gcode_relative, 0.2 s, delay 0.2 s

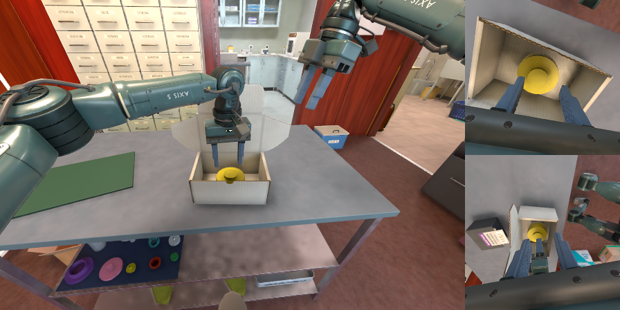R 523 -173 285, -8 26 -96, -95 -32 -1, 36. L 505 12 121, 0 0 -100, -17 99 0, 56. Base. Head 0 34. Camera 118 0 407, 82 0 -57, 0 -100 0

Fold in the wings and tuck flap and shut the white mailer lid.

T1 G91 G1 X3.0 Y1.9 Z-0.3 A3.2 B0.5 C-0.7 S36.3
T2 G91 G1 X-5.5 Y37.4 Z25.0 A-2.3 B2.1 C8.3 S36.2
